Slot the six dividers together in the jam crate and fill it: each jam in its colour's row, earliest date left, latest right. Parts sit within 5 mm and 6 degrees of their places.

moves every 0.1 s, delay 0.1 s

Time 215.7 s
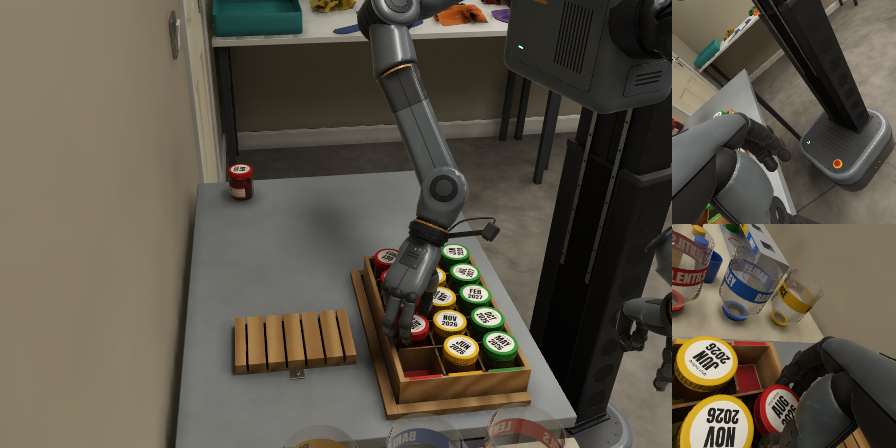C532 R531678456500600498439498421048t517514624i526578625m506578625r486543557e524579548 L611667423500600499512499401060t516492624i527415625m506415625r487460567e658552428

Rt500499500i500501500m500501500r500499501
Rt500498500i500502500m500502500
Rt500498500i500502500m500502500
Rt500495500i500505500m500505500r500500501
Rt500497500r500499505
R500498500r500499505
R500492501r500499506
R499484502t500498500i500502500m500502500r500499505
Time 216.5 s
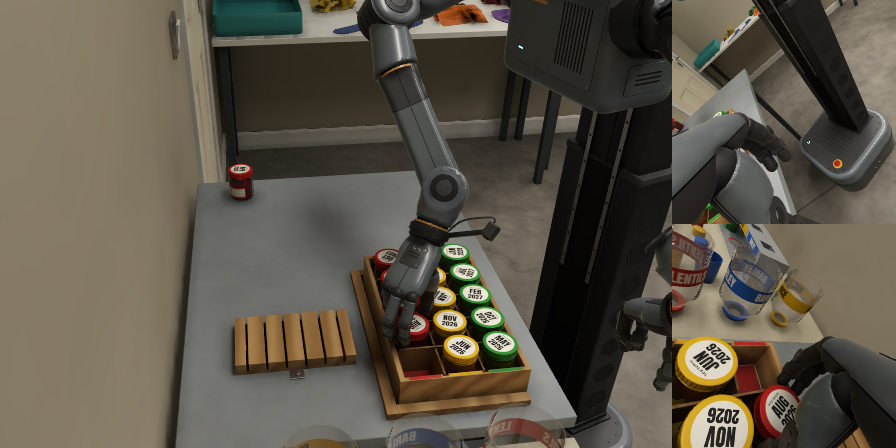C532 R531678456500600498439498420059t516509624i527584625m506584625r487541561e524579548 L611667423500600499512499401060t516492624i527415625m506415625r487460567e658552428

R494480509
R489479519r500500502e486478517
R481484532m500501500e482478527
R475492542e480484537
R472498547e482487540
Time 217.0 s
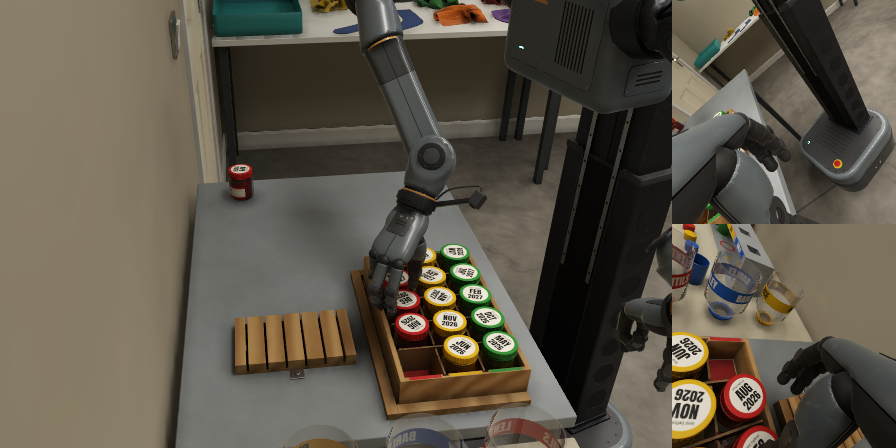C532 R525668466499600498439498421063t516507624i527586625m506586625r487540566e517569556 L611667423500600500512500401060t516492624i527415625m506415625r487460567e658552428

R472500547
R472500546
R473501546
R472501546e494491542
R472501546
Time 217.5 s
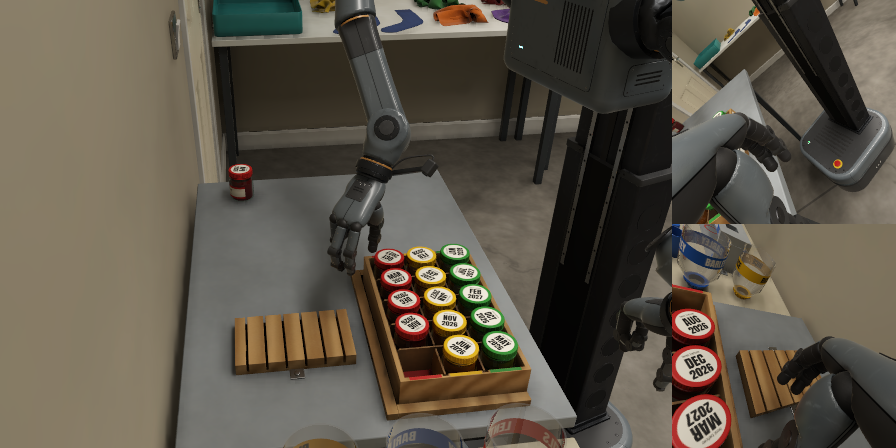C532 R509668492499600498439498420063t516507624i527586625m506586625r487540566e509565580 L611667423500600500512500401060t516492624i527415625m506415625r487460567e658552428

R472500546
R472501546
R472501546e505493538
R472500545
R472500545501500500500
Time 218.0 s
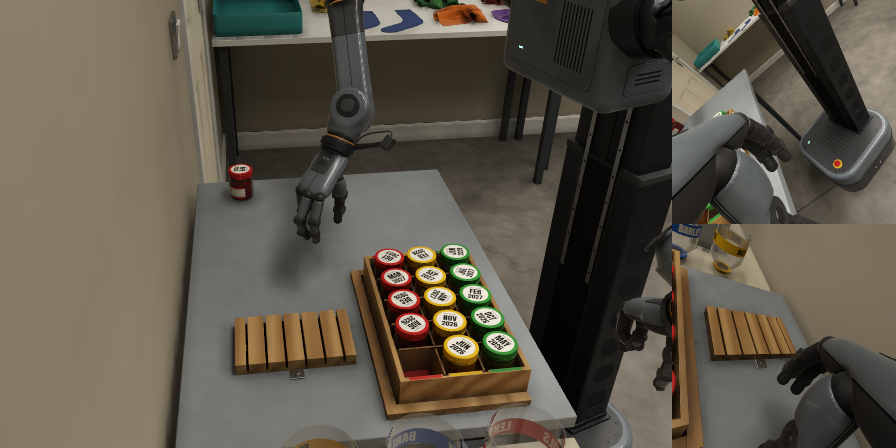C532 R493668518499600498440498420063t516507624i527586625m506586625r487540566e509562604 L611667423500600499512499401060t516492624i527415625m506415625r487460567e658552428

R472501546
R471501546
R471500546
R471500546
R472501545
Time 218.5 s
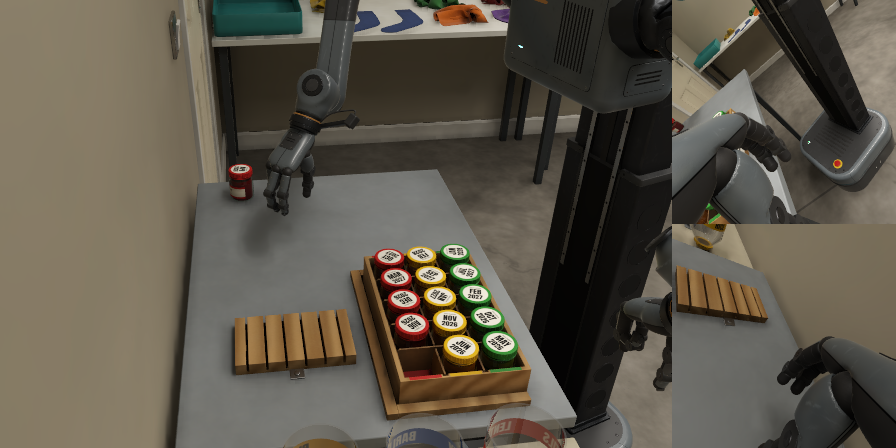C532 R477669543499600499440499420063t516507624i527586625m506586625r487540566e516561623 L611667423500600499512499401060t516492624i527415625m506415625r487460567e658552428

R472501545
R472500546
R472500546
R471501546
R471501546
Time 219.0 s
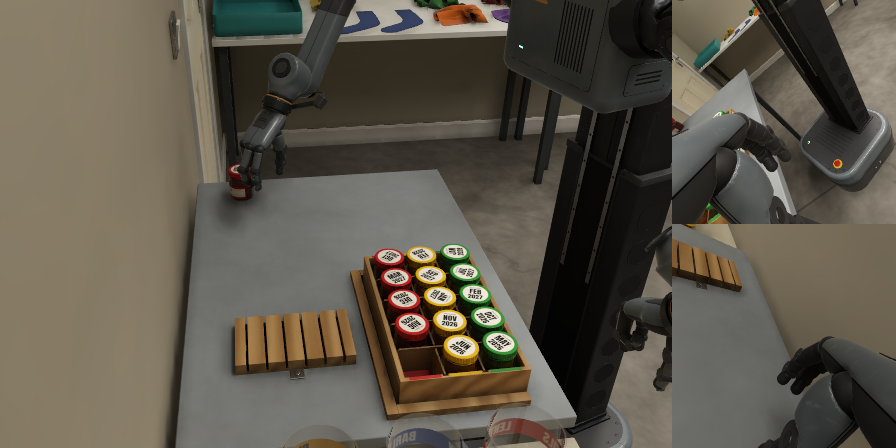C532 R461669568500600500440500420063t516507624i527586625m506586625r487540566e523563634 L611667423500600499512499401060t516492624i527415625m506415625r487460567e658552428

R472502545500500501500e506512509
R473505544e504514505
R475507542e501516501
R480507531
R487506521
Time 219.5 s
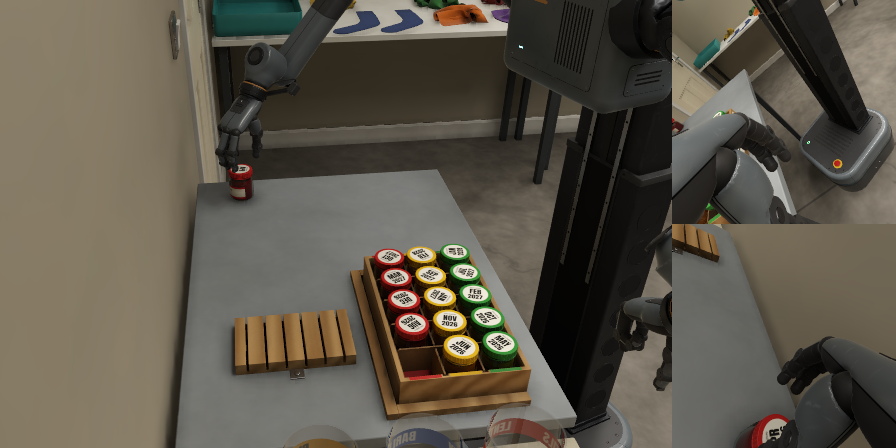C532 R446671592499600500440499420063t516507624i527586625m506586625r487540566e525570638 L611667423500600499512499401060t516492624i527415625m506415625r487460567e658552428

R493504510
hold
R500500500
hold
hold
hold
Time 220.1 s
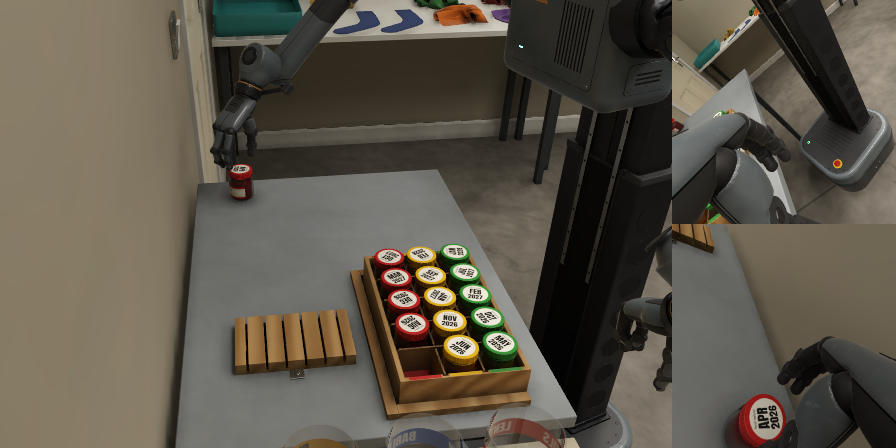C532 R444673596499600500440499420063t516507624i527586625m506586625r487540566e525573637 L611667423500600499512499401060t516492624i527415625m506415625r487460567e658552428

R501507499
R501514499
R501517500
R500515500t500502500i500498500m500497500
R500510500t500508500i499492500m500492500
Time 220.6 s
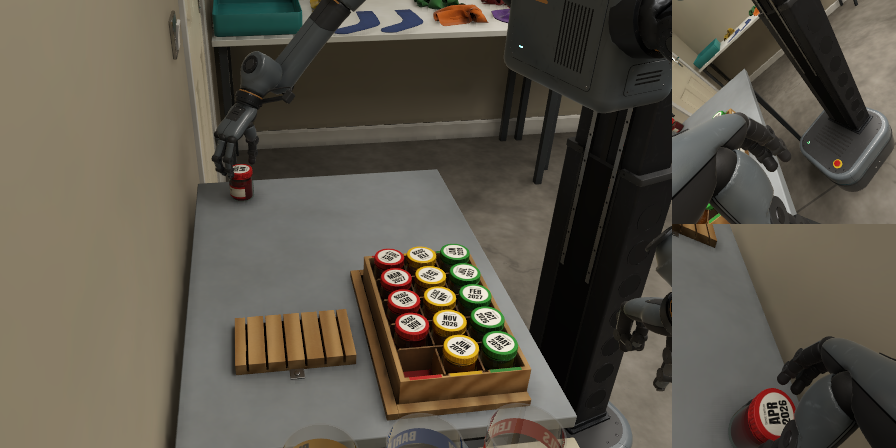C532 R444679596499600500440499420063t516507624i527586625m506586625r487540566e524576636 L611667423500600499512499401060t516492624i527415625m506415625r487460567e658552428

R500505500t500511500i499488500m500488500
Rt500511500i499488500m500488500
Rt501499500i500500499m500499500
Rt501507499i500498499m500499499r500500499
Rt502516498i500495499m500496498r500500497
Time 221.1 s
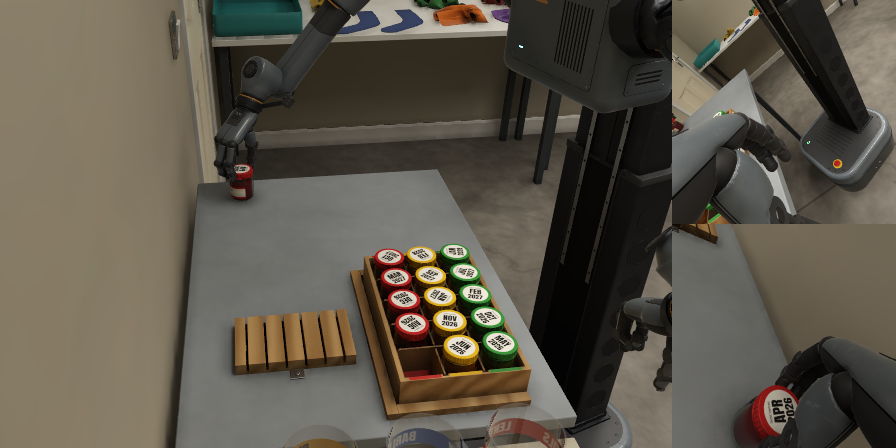C532 R444680596499600500440499420050t516512624i526579625m506578625r487540566e524579635 L611667423500600499512499401060t516492624i527415625m506415625r487460567e658552428

Rt501521497i499491499m500492498
Rt501519497r500500497
R500495499t501520497i499488499m500489498r500500497
R500486499r500500497
R502475496r500500497
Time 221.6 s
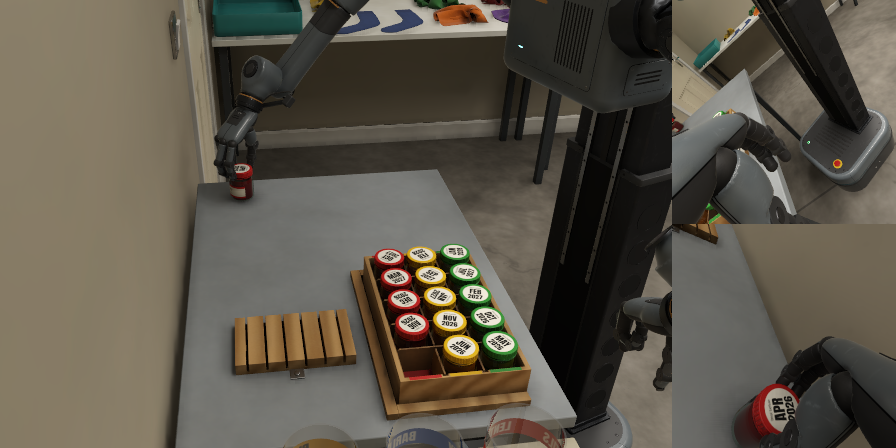C532 R444680596499600500440499420047t516515624i526579624m506578625r487540562e524578635 L611667423500600499512499401060t516492624i527415625m506415625r487460567e658552428

R507465489r500500497
R513463478
R518467468m500490497r500501498
R522474461
R524481457
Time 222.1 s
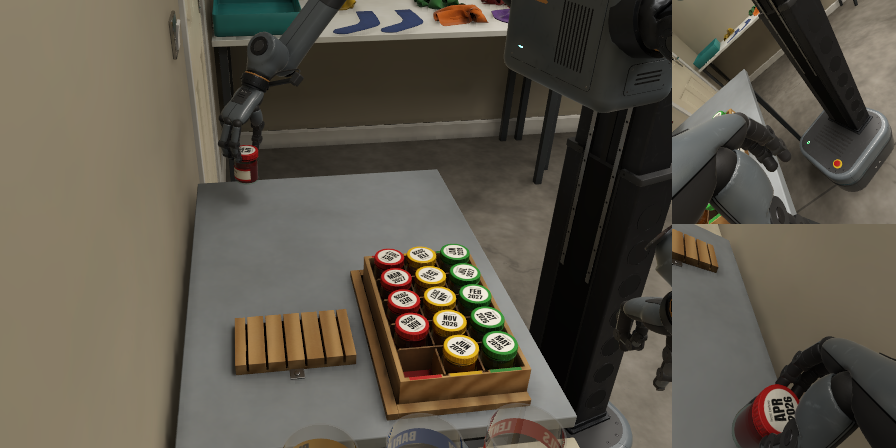C532 R450663585498600500439499420047t516514624i526578625m506577625r487541558e526564639 L611667423500600499512499401060t516492624i527415625m506415625r487460567e658552428

R525486456t503521496r500501499
R525489456
R526492455
R526494454500500499500
R525495455
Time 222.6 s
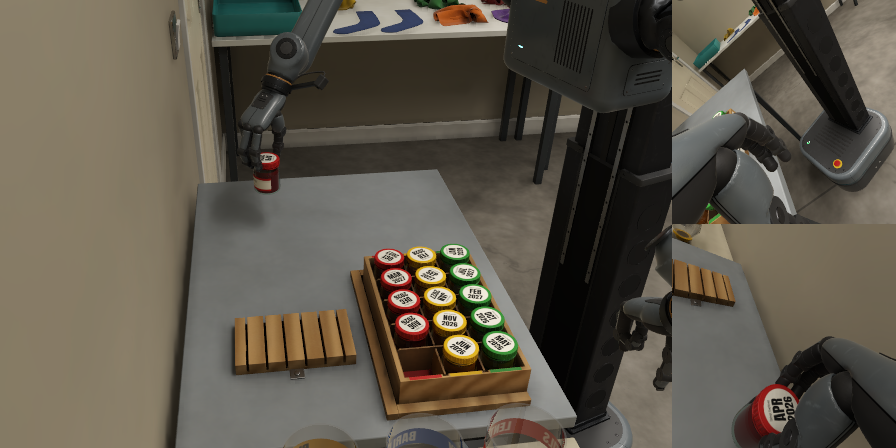C532 R464657560499600500440499420047t517514624i526578625m506577625r487542557e523553634 L611667423500600499512499401060t516492624i527415625m506415625r487460567e658552428

R526497455
R526498455
R526499455
R526499455
R526499455
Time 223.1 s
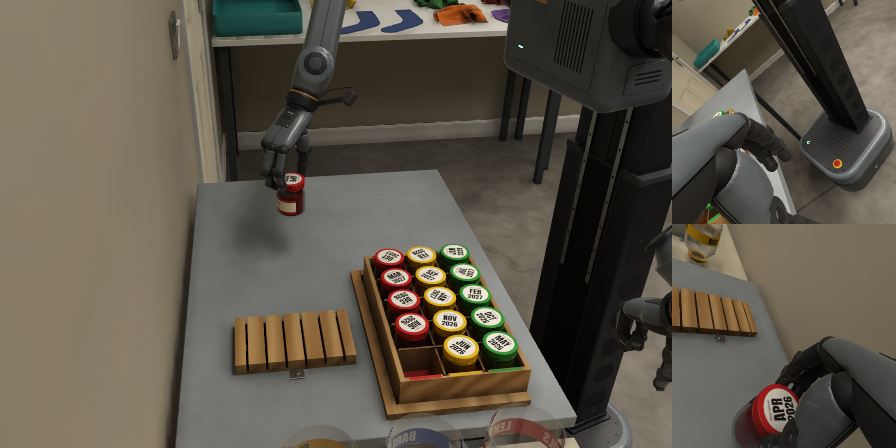C532 R477656538499600500439499420047t517514624i526578625m506577625r487542557e515545615 L611667423500600499512499401060t516492624i527415625m506415625r487460567e658552428

R525499455
R525499455e494501464
R526499455e495506470
R526500456e495512472
R526499455t501521497r500501499e495516474
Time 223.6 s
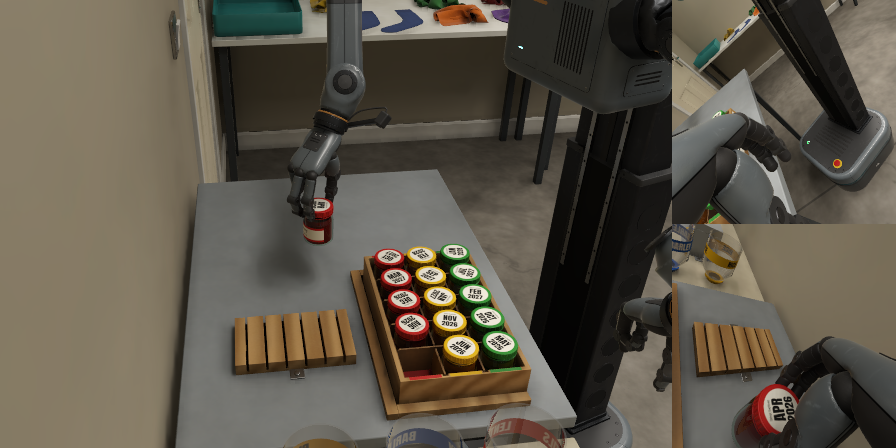C532 R493656510499600499440499420047t517514624i526578625m506577625r487542557e512543595 L611667423500600499512499401060t516492624i527415625m506415625r487460567e658552428

R526499455e496519474
R526499455e499515469
R525499455e504508460
R525499455500500501500
R525499455
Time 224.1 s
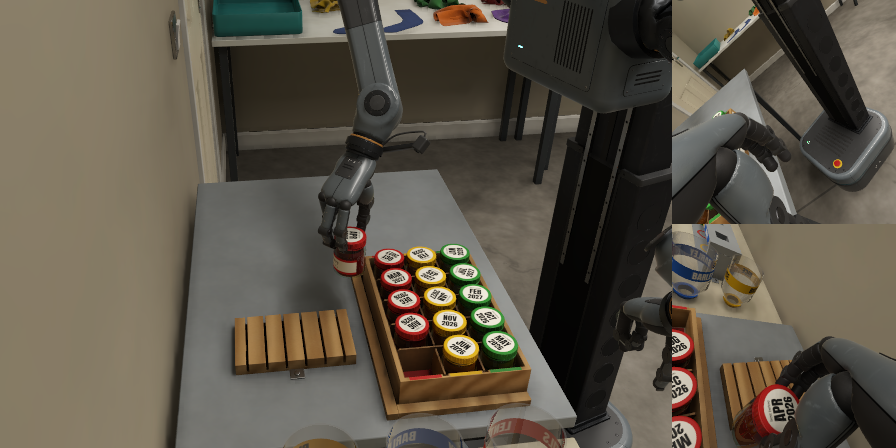C532 R507656485499600499439499420047t516514624i526578625m506577625r486543556e511551577 L611667423500600499512499401060t516492624i527415625m506415625r487460567e658552428

R526499455
R525499455e517506457
R525499455e520503459
R526498455e522507461
R525499456e523511464
